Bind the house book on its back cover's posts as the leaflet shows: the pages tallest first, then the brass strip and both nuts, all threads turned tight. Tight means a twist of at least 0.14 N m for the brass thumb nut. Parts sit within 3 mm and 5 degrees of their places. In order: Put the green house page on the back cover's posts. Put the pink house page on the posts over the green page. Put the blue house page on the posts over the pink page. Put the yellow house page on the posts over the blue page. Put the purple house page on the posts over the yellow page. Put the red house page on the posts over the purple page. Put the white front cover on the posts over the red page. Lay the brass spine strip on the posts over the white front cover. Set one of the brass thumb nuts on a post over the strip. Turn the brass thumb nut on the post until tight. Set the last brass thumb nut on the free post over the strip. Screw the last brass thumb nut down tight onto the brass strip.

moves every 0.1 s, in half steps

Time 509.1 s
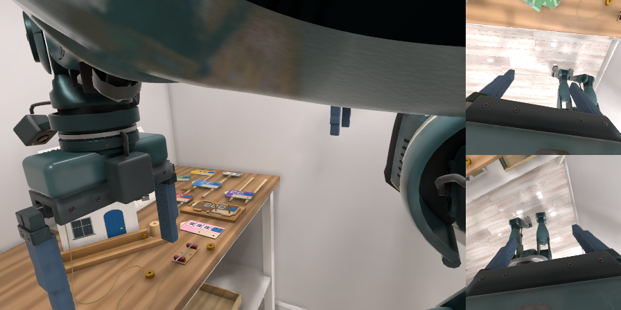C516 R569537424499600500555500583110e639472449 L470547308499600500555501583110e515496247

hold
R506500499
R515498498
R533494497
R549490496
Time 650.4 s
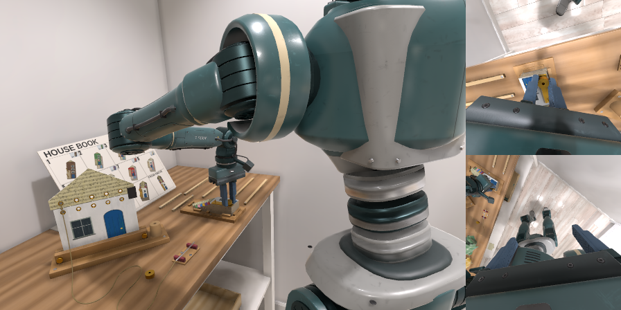C516 R573493431499600500594500534110e648442425 L491600446500600500416500445021e443526393

L500500500500606500500
L500500500498604501500
L500500500498604501500
L500500500498606501500e501484509
L500500500499606503500
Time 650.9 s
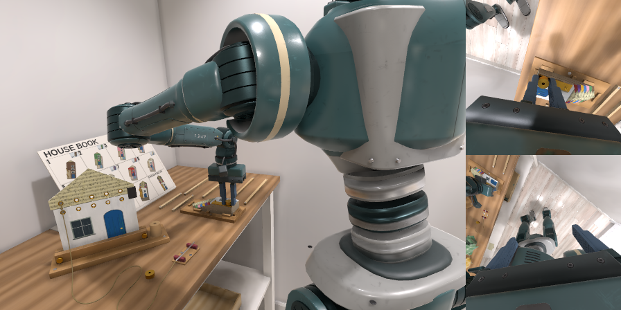C516 R572493431499600500594500534110e648442425 L491600446501600500408501540021e443523394

L500500500501604502500
L500500500500606500500
L500500500498606501500e501482509
L500500500498606501500
L500500500498606501500
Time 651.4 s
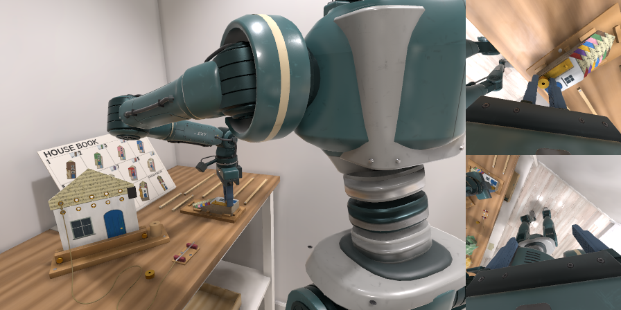C516 R573493431499600500594500534110e647442425 L491600446500600500482500598021e443519396

L500500500500606500500
L500500500498606501500
L500500500498606501500
L500500500498604501500e502484508
L499500498498604501500
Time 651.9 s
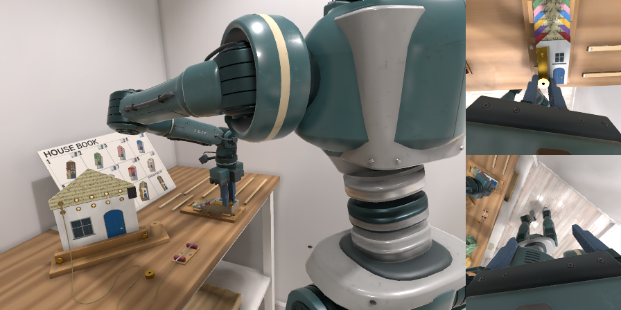C516 R572493431499600500594500534110e647442425 L491600446500600500572500570021e443516398

L499500498498604501500
L499500498498606501500
L500500500498606501500
L500502500498604501500
L500500500499598503500e502482508
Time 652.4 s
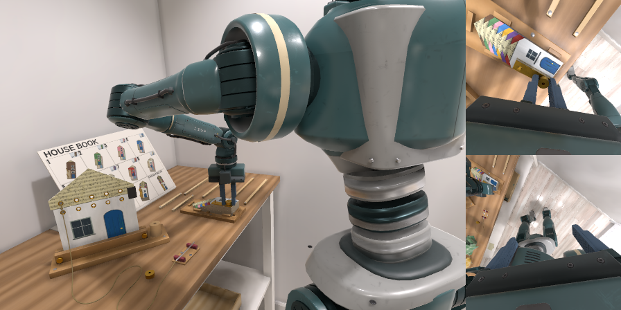C516 R572493431499600500594500534110e647442425 L491600446501600500598499480021e443513399

L500500500499562503500
L500500500500522500510
L500500500500504500507
L500502500
hold
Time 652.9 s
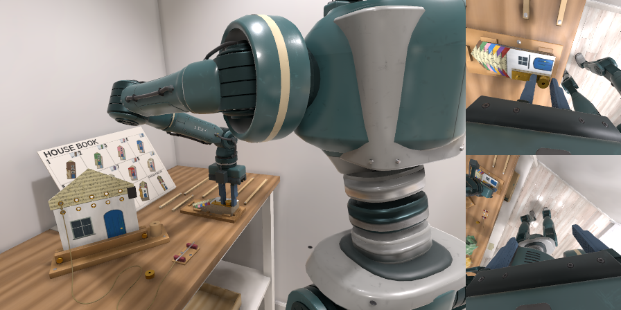C516 R572493431499600500594500534110e648442425 L491600446500600500588500453028e444511399

hold
hold
L500500500500456500500
L500498500500412500500
L498500501502396499500
